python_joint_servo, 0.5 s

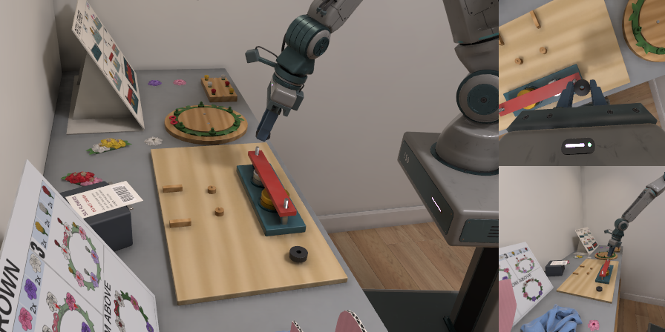R joints 35 24 43 123 -45 27 -134, 536 1 112, 32 -3 -95, -9 -100 0, 31. Torso joints 478. Camera 639 969 586, -7 -86 -50, -100 4 7
arm.servo_j([0.616, 0.425, 0.748, 2.145, -0.791, 0.464, -2.337])
arm.gripper.move(0.031)
torso.move(0.478)

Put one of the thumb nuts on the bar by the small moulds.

arm.servo_j([0.566, 0.424, 0.737, 2.171, -0.817, 0.450, -2.292])
arm.gripper.move(0.023)
